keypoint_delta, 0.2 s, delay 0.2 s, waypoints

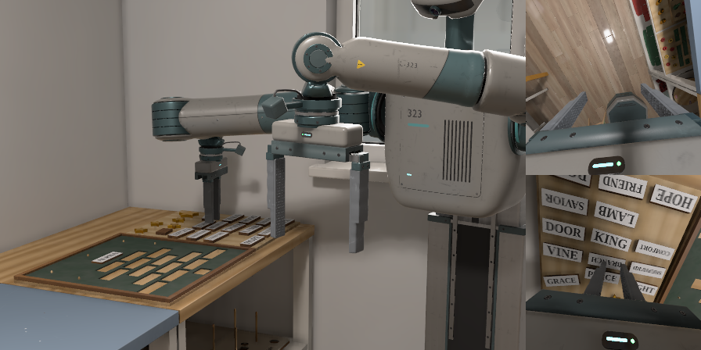R -144 529 2249, 0 100 -1, -34 -1 -94, 33. L 76 300 1154, 0 100 0, -78 0 62, 128. Camera 572, 0 18 98, 100 0 0

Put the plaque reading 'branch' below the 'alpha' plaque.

R511503513502500501496501504 L500500499501501500501501500
